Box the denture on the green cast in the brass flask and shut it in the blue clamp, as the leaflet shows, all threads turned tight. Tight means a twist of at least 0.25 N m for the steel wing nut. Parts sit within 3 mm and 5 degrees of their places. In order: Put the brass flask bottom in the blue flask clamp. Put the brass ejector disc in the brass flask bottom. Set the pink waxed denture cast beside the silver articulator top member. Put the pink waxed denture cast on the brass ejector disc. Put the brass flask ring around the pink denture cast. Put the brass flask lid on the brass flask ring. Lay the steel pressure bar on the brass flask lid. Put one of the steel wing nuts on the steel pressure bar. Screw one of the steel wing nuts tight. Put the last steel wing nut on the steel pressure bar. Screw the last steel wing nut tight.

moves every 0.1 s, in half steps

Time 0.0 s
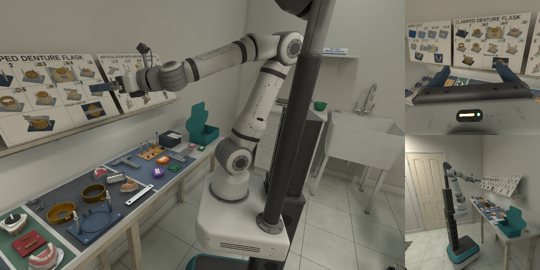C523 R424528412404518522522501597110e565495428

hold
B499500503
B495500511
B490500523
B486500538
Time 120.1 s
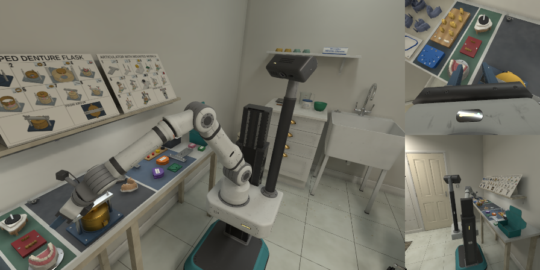C523 R389629373431572499500501600045e499555423

R521498542501500490500
R542498536501500490500
R554500514501500490500
R555504492501500490500
R539504468501500490500
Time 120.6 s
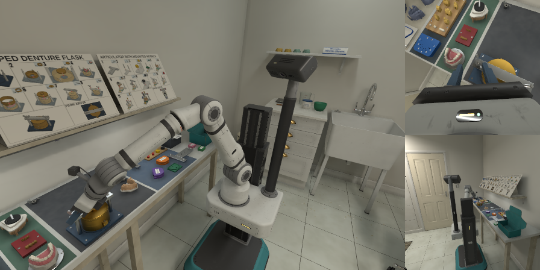C523 R400629375438578499499501600046e505550427

R512502459501502490500
R481502458501500488500
R460502466501500488500
R445502494499500490500
R448500518499498490500
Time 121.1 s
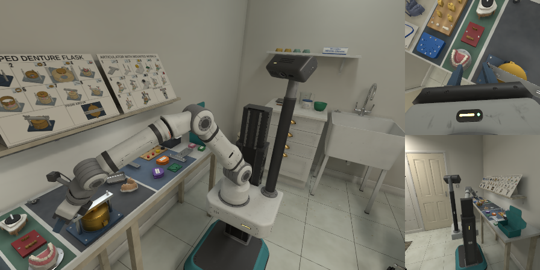C523 R392630369446584500500500600046e497557422

R468500536499498490500
R491500545499500490500
R521500544501500492500
R540500534501500492500
R554502512501500490500
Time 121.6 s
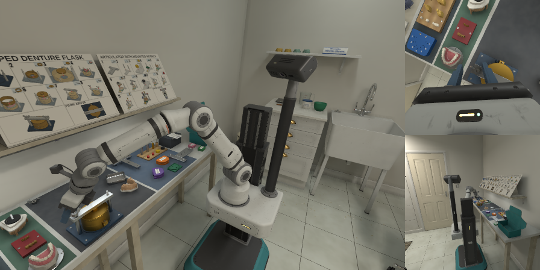C523 R395630378454589499499500600046e497555426

R553504490501500488500
R535502466501500488500
R509500455501502490500
R479502458501500490500
R458502466499500490500
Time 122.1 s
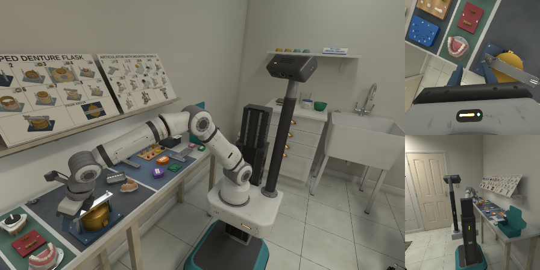C523 R398630369463593500500500600046e495558422

R445502494499500490500
R446500518499500490500
R466500536499500490500
R491502545499500490500
R521500544501500490500
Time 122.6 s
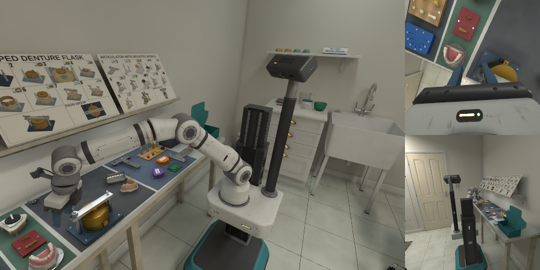C523 R390631375473596499500501600045e485566422

R542500534501500490500
R553500510501500490500
R555500488501500490500
R535502466501500490500
R516500458501500490500
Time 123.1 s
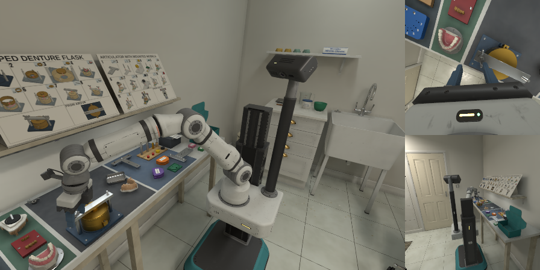C523 R401631373482598500500500600047e490562423

R505502467
hold
R500498500498500498500
hold
R500500500500500500500
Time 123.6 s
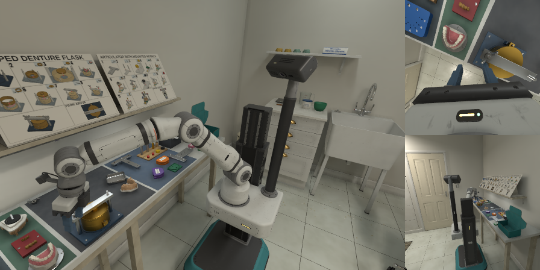C523 R401631370484599499500501600046e488564421

hold
R496500498
R477500490500500496500
R456500483499500492500
R443502496501500490500
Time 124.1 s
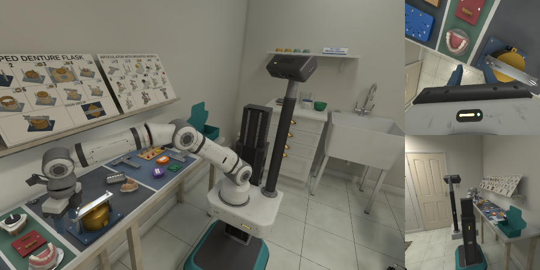C523 R396631368488599500500500600046e483571418

R447504516501500490500
R468502536499500490500
R491502545499500490500
R521498542499500490500
R538500534501500492507
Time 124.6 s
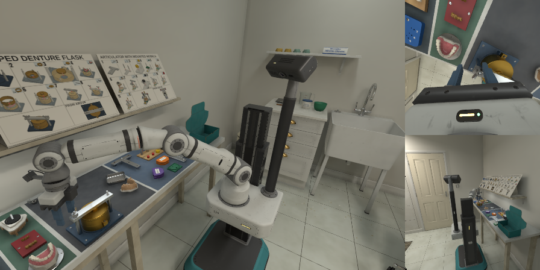C523 R393632377498600499500501600045e475578420

R533502525501498494500
R516504518502500496460
R503504510500500500460
R500500502500500500460
R502498500500500500460
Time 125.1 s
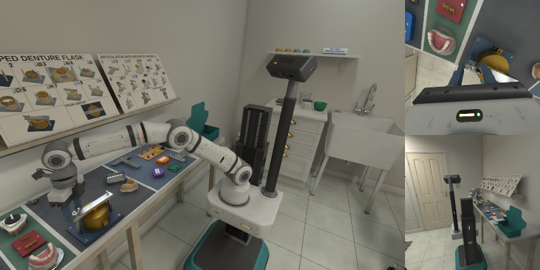C523 R396632380499600500500500600038e478573423

R500500500500500500460
R500500502500500500466
hold
R500500498500500500500
R500500500500506500500
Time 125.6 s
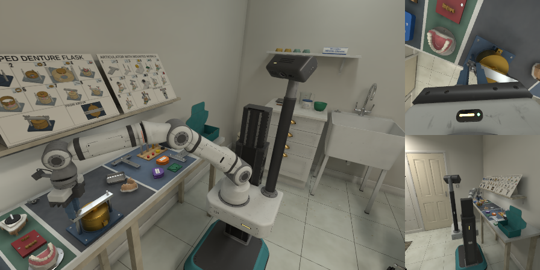C523 R396632380499600500500500600016e478573423

R500500498500540500500
R500500498500574500500
R500500498500590500500
R500500498500592500500
R500500498498594500500
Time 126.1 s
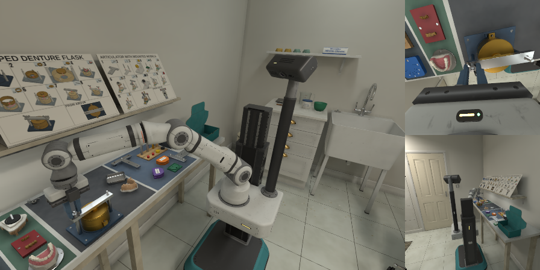C523 R396632380499600500565500576016e478573423

R500500498498594500500
R500500498498594500500
R500500498498590500500
R498500498500558500500
R498500498500524500500
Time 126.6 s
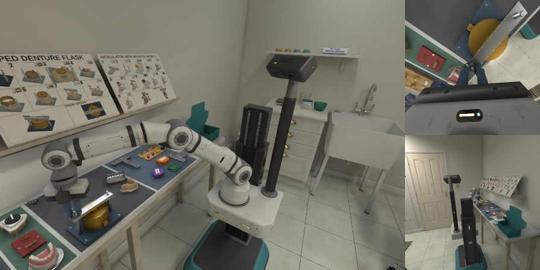C523 R396632380500600500598500521017e478573423

hold
hold
R498500498498506500527
hold
hold
hold
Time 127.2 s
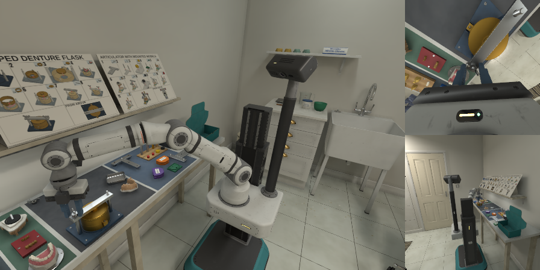C523 R396633380500600500598500518034e478573423

hold
hold
hold
hold
R500478500
R500460502502500502500
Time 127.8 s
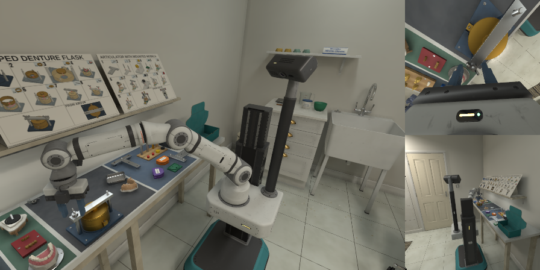C523 R396631380500600500598500518044e478573423

R499456506506496503500
R499462512513492505492
R498478518521488508500
R497488525529484511500
R495494527532484513500
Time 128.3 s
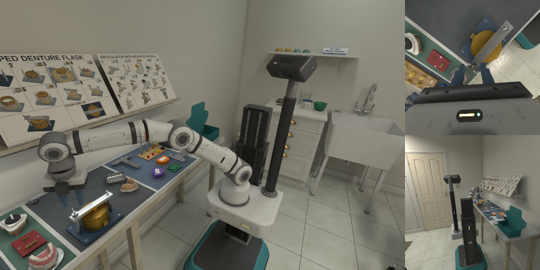C523 R395623384493599514596503526036e480572421

R493494527532482513500
R491492525532482513500
R486490524532482513500
R484488522532480513500
R484486520532480513500
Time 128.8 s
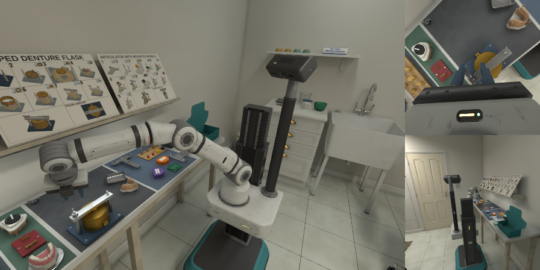C523 R392621391477589540590504543036e483571417

R478488518530478513500
R472490517528476513500
R460496518525474511500
R448508520521472510500
R432530523513470509500
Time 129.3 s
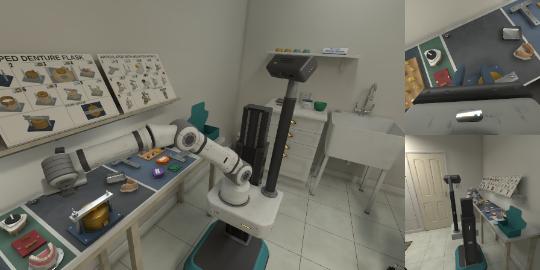C523 R383619396458574552577499563036e484570416

R420544527505466508500
R411552530503464506500
R407554530501464506500
R409550532502464504500
R411544534504464504500
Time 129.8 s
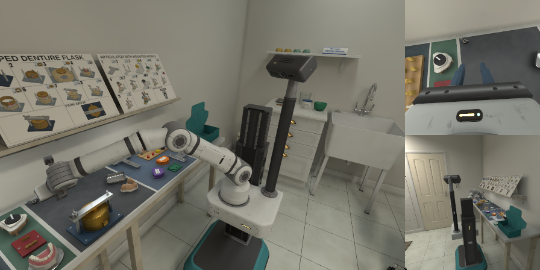C523 R359632404439569539553499585036e476576422

R413540534502462504500
R415538535500460502500
R418532539498462504500
R420530541497464506500
R433524535497470508500
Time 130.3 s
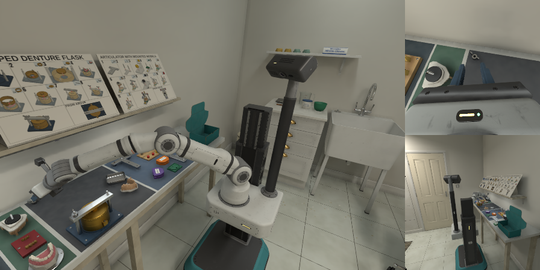C523 R337642413427567516521499598036e465585432

R451514527499478508500
R473506515500486504500
hold
hold
hold
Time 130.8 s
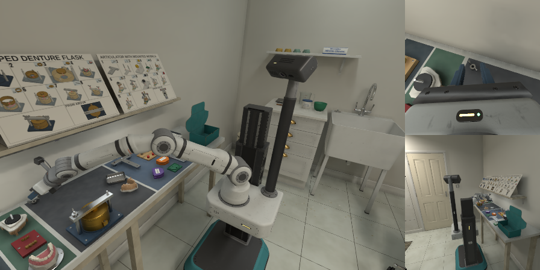C523 R330644417424565508510499600036e462588436

R486512500498498502500
R472522501498496502500
R470528501
R478526500498498502500
R488524501
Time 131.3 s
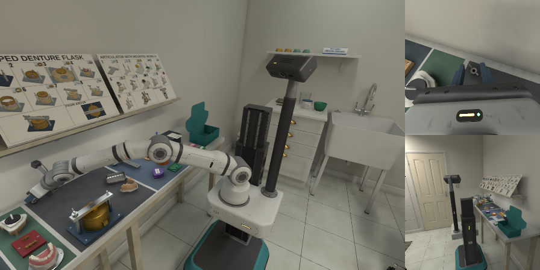C523 R324650417423564506508501600036e458597436

R494524503500498500500
R498520500
R500518500
R500512500
hold
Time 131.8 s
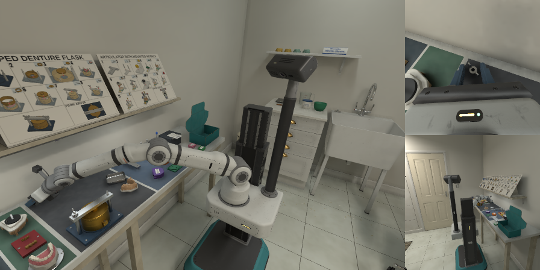C523 R323655417423564505507501600036e457600436

hold
R502498500500500500464
hold
hold
hold
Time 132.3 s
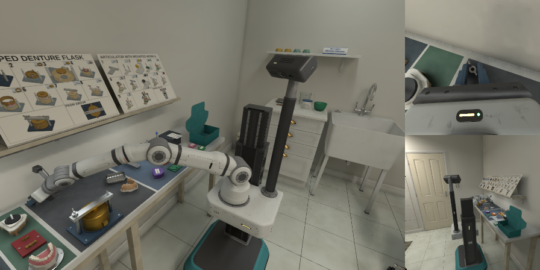C523 R324655417423564505507501600017e457599436

hold
hold
hold
hold
R502482500
R508466499500502500500
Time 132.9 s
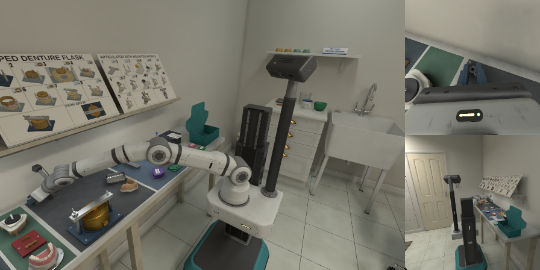C523 R324652417423564505507501600016e457599436

R528458495500504500500
R547458491502506500500
R569456486502508498500
R583454485500510498500
R591454484500508498500
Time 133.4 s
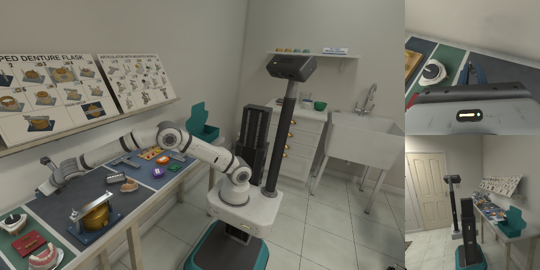C523 R340641414424564510514500599016e468579435

R595456486500506498500
R595458486500506498500
R595460484500506498500
R593460484502506498500
R595460484502506498500
